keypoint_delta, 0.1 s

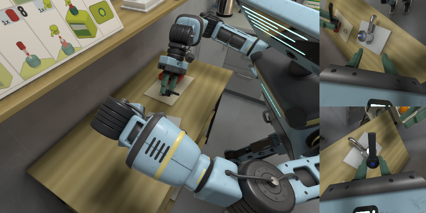R 28 470 546, -24 80 -55, -71 -53 -46, 32. L -51 469 359, 22 84 50, -8 52 -85, 56. Base. Camera 698, 0 71 70, 100 0 0

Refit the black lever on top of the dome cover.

R493501482482495507531530531 L497500489487506467488526477 B500500500
